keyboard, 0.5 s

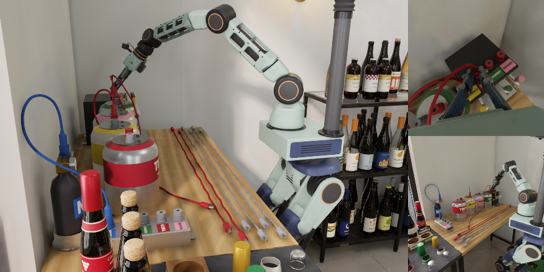R -396 299 1738, -63 76 13, 19 0 98, 16. Base. Camera 551, 0 29 96, 100 0 0

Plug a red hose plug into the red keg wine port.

> r10 j1 z14
